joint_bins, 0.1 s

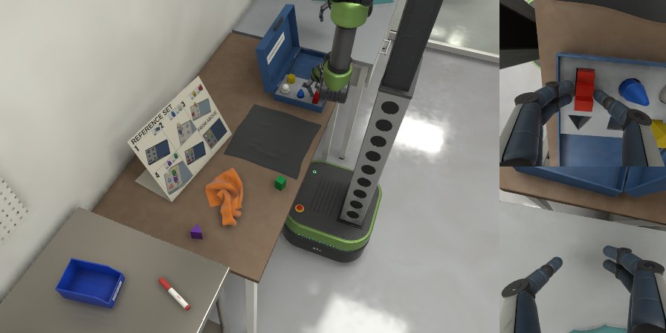R joints 57 8 83 -25 -103 -76, 290 -570 142, 20 14 -97, 95 23 23, 60, tips 0 -39 145, 12 38 146, -12 38 146. L joints -82 -6 82 -41 -75 -87, 197 -98 55, 0 1 -100, 100 0 0, 31, tips 0 25 145, 12 -23 147, -12 -23 146. Torso joints 831. Base. Camera -87 1353 1363, 25 -57 -78, -92 -39 -1

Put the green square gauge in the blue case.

128 128 128 128 128 128 121 128 128 128 128 128 128 128 128 128 128 127 131 128 126 126 66 128 128 128 128 128 128 128 128 128 128 128 128 128
